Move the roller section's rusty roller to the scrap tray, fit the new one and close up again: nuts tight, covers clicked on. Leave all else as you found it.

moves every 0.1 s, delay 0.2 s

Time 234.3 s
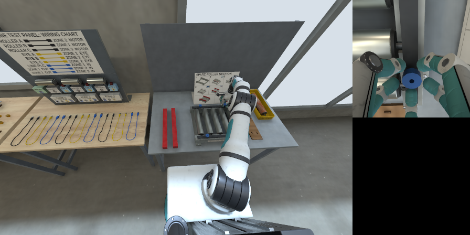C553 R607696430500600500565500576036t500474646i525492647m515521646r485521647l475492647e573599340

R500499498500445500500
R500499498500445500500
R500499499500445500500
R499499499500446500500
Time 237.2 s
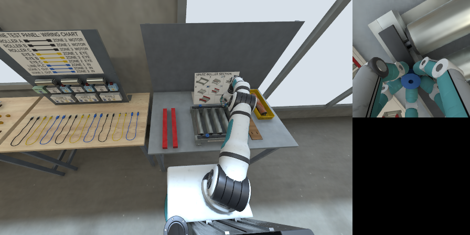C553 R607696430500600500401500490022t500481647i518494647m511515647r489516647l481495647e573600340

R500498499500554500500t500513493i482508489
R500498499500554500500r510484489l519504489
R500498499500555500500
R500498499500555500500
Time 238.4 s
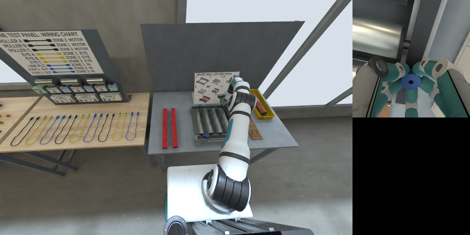C553 R607696430500600500567500574021t500482646i517494647m511515647r490515647l482495647e573600339

R500498498501555500500
R500498498500555500500
R500498498500555501500
R500498498500555500500
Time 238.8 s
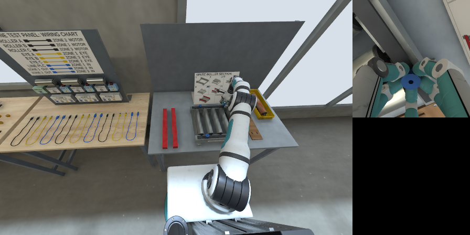C553 R607696430500600500600500493021t500482646i517494647m511515646r489515646l482495647e573600339

R499498498500555500500
R499498498500554500500
R499498498500554500500
R499498498500555500500
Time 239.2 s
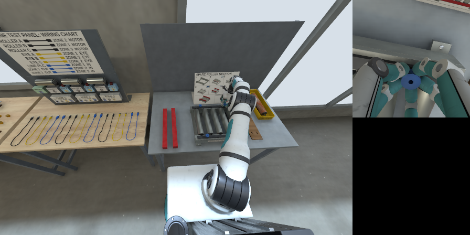C553 R607696430500600500564500423021t500482646i517494647m511515646r489515646l482494647e573600339

R499498498500555500500
R499498498500541500500
R499498498500519500500
hold
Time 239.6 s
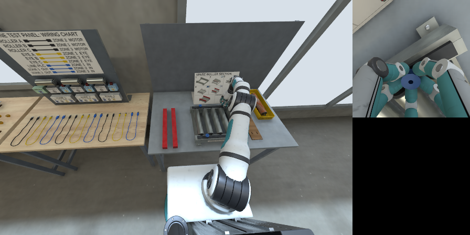C553 R607696430500600500499500400020t500482646i517494647m511514646r489515646l482494647e573600339

hold
Rt500509496i487506493m493490494r506488493l513504493
R499498499500500500500t500503499i496502498m498497498r502496498l504501498
Rt500499500i501500500m500501500r500501500l499500500
R499498499500496500500
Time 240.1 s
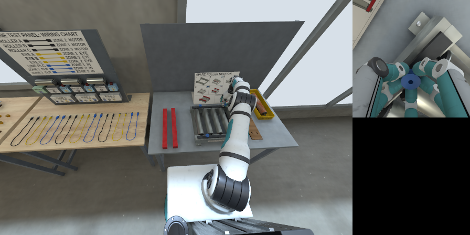C553 R607696430500600500482500402021t500481647i517494647m511515646r489515647l481494647e573600339

R499499499500478500500t500499499m500500499r500500499
R499499498500459500500i500500499m500500499r499500499l500500499
R499499498500449500500t500497499i503499499m502502499r498502499l497499499
R500499499501446500500t500494500i507497499m504505500r496505500l495498500
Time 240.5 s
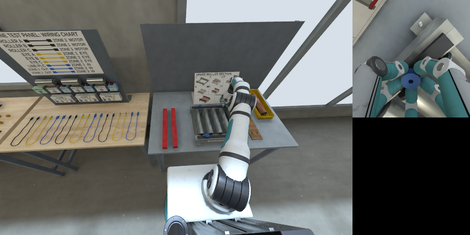C553 R607696430500600500495500400025t500479647i519494647m511517647r488516647l480494647e573600340

R500499499501446500500i507497499m504504500r497504500
R500498499500446499500t500497500i504499500
R500498499500445499500i501500500
R499499499500445500500t500501500m500500501
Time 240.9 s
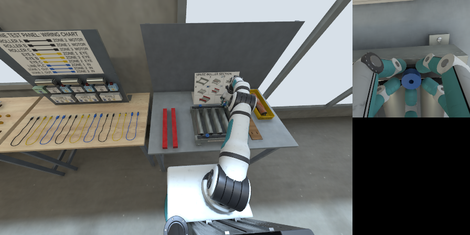C553 R607696430500600500573500432035t500473647i525491646m515520646r485520646l476493647e573600340

R500499498500445500500
R500499498500446500500i499500500
R500498499500446500500
R499499499500445500500
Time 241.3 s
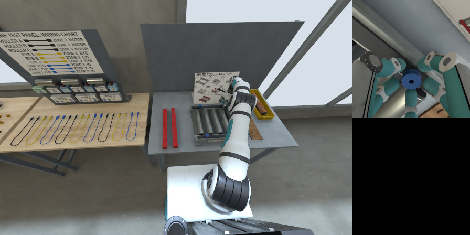C553 R607696430500600500600500506036t500474646i526492646m515521647r485521646l475492647e573599339

R499499499500445500500
R500499499500445500500
R500499499500446500500
R500499498500446499500
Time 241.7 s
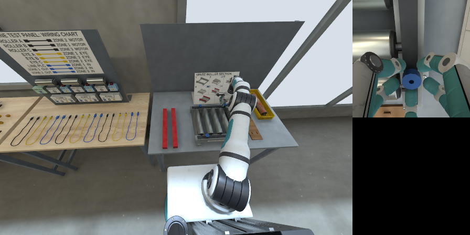C553 R607696430500600500565500576035t500474646i525492646m515521647r485521646l475492647e573600340

R499499498500445499500
R499498499500445500500
R499498499500446500500
R500499499500446500500
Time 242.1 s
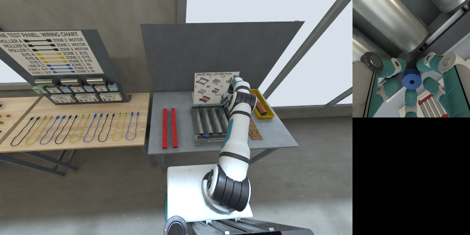C553 R607696430500600500491500600035t500474646i525492646m515521647r485521646l475492647e573600340

R500499499500445500500
R500499499500445500500
R500499499500445499500
R499499498500445499500
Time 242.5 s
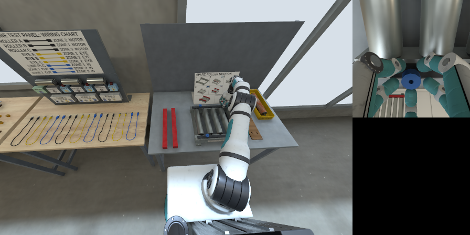C553 R607696430500600500422500563035t500474646i525492646m515521647r485521646l475492647e573600340

R499499498500446500500
R500498499500446500500
R500499499500445500500
R499499499500445500500
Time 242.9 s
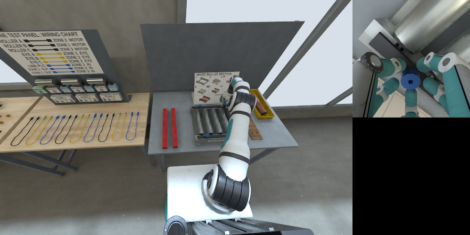C553 R607696430500600500400500497035t500474646i525492646m515521647r485521646l475492647e573600340

R499499499500446500500
R500499499501458500500
R500499498501479500500
R500498498500494500500
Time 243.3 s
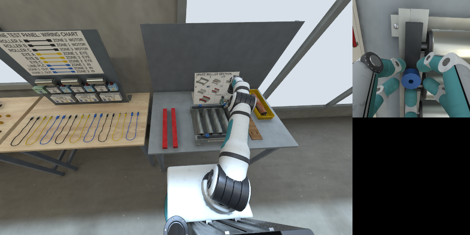C553 R607696430500600500432500426035t500474646i525492646m515521647r485521646l475492647e573600340

hold
hold
Rt500503500i498501501m497497500r502498501l504501500
R500499499500504500500t500507500i495502501m495494500r504496501l507502500
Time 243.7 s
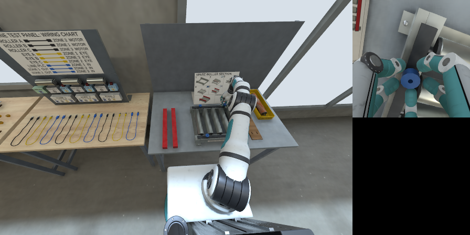C553 R607696430500600500448500415035t500474646i525492646m515521647r485521646l475492647e573600340

R500499499500522500500t500510500i491503500m494492500r506493500l510503500
R499499499500543500500t500505500i494502499m496495499r504495499l506502499
R499499499500553500500t500500499i494502499m499498499r503495499l501500499
R499499498500554500500t500504498i496502498m496495497r502496498l506501497
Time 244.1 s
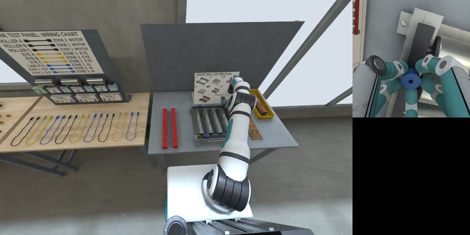C553 R607696430500600500430500428023t500481647i519494647m512516648r488517647l481494648e573600340

R500499498500554500500t500510495i489504494m491489493r506490494l513504493
R500499499500555500500t500514493i483506490m488485490r510485490l519506490
R500499499500555500500t500515493i482506490m487484489r511484489l520506489
R500499499501555500500t500514493
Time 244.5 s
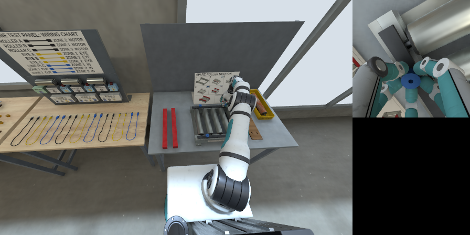C553 R607696430500600500401500489022t500481647i518494647m511515647r489516647l481494647e573600340

R499499499501555500500i483505490m487484488
R499498499500555500500
R499498499500554500500
R500499499500554500500
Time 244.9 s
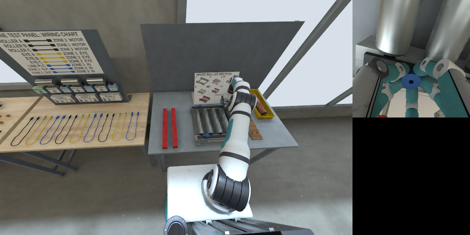C553 R607696430500600501424500565021t500482647i518495646m511514647r490516647l482495647e573599340

R500498498500555500500
R500498498500555501500
R500499499500555500500
R500498499500555500500
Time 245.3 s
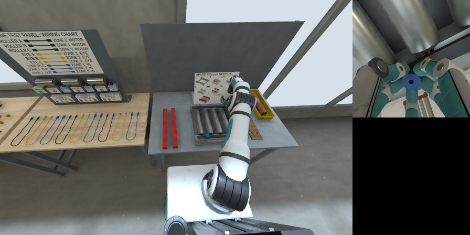C553 R607696430500600500493500600021t500482647i518495646m511515647r490516647l482495647e573600340

R499498498501555500500
R500499498501554500500r509483490
R500498498500554500500
R500498498500555500500
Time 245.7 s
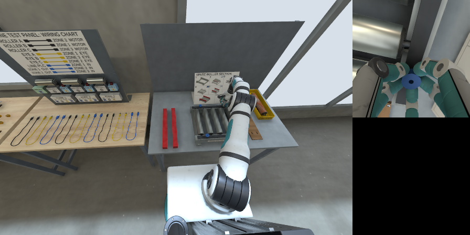C553 R607696430500600500574500567021t500482647i518495646m511515647r490516647l482495647e573600339

R499499499500555500500
R499498499500555500500
R499498499501555500500i483506490m485486489r507482490l519503490
R500499499501555500500i484508490m483487489r505481489l519500490
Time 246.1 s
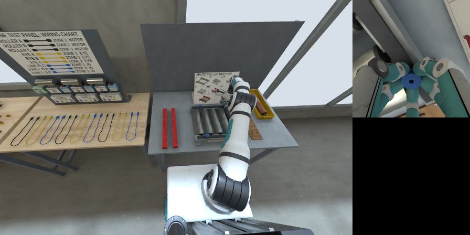C553 R607696430500600500600500503021t500482647i518493646m512514647r491516647l482496647e573600340

R500498498500555500500i485511490m480490489r504480489l520496490
R500498498500555500500i487513490m479491489r502479489l520494490
R499498499500555500500i488516491m478493489r501479490l521491490
R499498498500545500500i489517491m477494489r500479490l522490490
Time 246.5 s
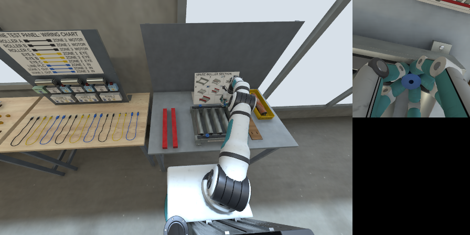C553 R607697430500600500572500431021t500482647i515489646m516509646r494517646l482501646e573600340

R500499498500491500500t501514492i489518491m476495489r500478489l522488489
hold
Rt501515492i489519491m476495489r500478489
hold
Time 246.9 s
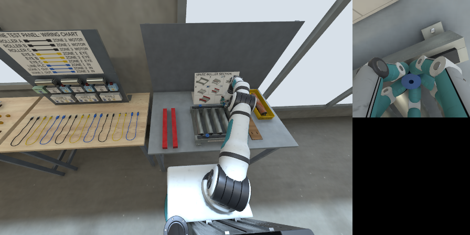C553 R607697430500600500537500407020t500482647i515489646m515510646r493517646l482500646e573600340

hold
R498499498t501511494i489508493m486492492r506487492l518498491
Rt500504498i497504498m494498498r501494498l506498498
Rt500499500i500499500m500501500r499500500l500499500
R499497498500500500500i501500500r499500500l499499500
R499486498500492500500t500499500m499501500r499500500
